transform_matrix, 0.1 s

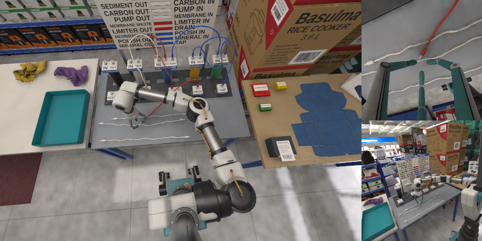R 537 207 815, 0 0 -100, -82 -57 0, 32, tips 0 -22 199, 19 11 200, -19 11 199. Base. Camera 156 -11 1739, 35 -6 -93, -16 -99 0
matrix: 0.571 -0.821 0.003 0.537 -0.821 -0.571 0.000 0.207 0.001 -0.003 -1.000 0.815; gripper: 0.032; thumb: 0.000 -0.022 0.199; index: 0.019 0.011 0.200; middle: -0.019 0.011 0.199
base: 0.000 0.000 0.000

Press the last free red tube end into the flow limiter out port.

matrix: 0.571 -0.821 0.002 0.536 -0.821 -0.571 0.001 0.207 0.000 -0.002 -1.000 0.816; gripper: 0.033; middle: -0.020 0.011 0.199
